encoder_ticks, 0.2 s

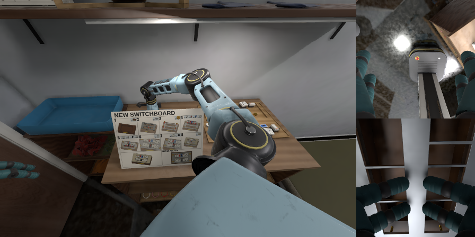R joints 89 51 -115 61 -79 66 -121, 550 -429 60, 1 -2 -100, 63 -78 2, 14, tips 19 -14 109, 19 16 110, -19 16 110, -19 -14 109. L joints 118 30 -115 85 -65 83 -42, 523 141 271, 0 0 -100, 0 -100 0, 112, tips 19 66 131, 19 -66 131, -19 -66 131, -19 66 131. Torso joints 704. Base. Head -54 46. Camera 102 -67 626, 40 -57 -72, -81 -58 0
3059,2629,735,2744,1151,2804,676,14,19,-14,109,19,16,110,-19,16,110,-19,-14,109,3386,2388,742,3011,1304,2991,1570,112,19,66,131,19,-66,131,-19,-66,131,-19,66,131,704,0,0,2048,1429,2569

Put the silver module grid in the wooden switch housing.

3049,2627,735,2742,1150,2793,677,0,18,-7,104,19,3,101,-19,3,101,-19,-3,101,3387,2389,742,3012,1304,2991,1570,112,19,66,131,19,-66,131,-19,-66,131,-19,66,131,705,0,0,2048,1431,2569
